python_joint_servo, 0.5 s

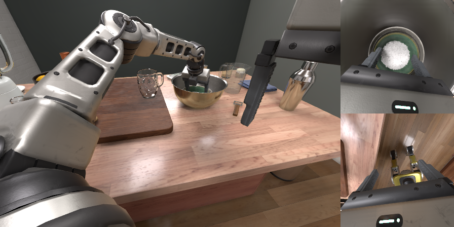R joints 131 10 -82 96 -48 98 -88, 278 29 261, 0 0 -100, 0 -100 0, 110. L joints -61 144 35 58 -62 52 28, 645 403 79, 42 13 -90, 29 -96 0, 81. Torso joints 377. Camera 104 62 359, 60 58 -56, 70 -72 0
right.servo_j([2.280, 0.174, -1.439, 1.679, -0.840, 1.712, -1.534])
right.gripper.move(0.110)
left.servo_j([-1.064, 2.516, 0.620, 1.011, -1.081, 0.899, 0.483])
left.gripper.move(0.081)
torso.move(0.377)

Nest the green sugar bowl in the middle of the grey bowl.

left.servo_j([-1.070, 2.517, 0.618, 1.010, -1.082, 0.891, 0.484])
left.gripper.move(0.071)
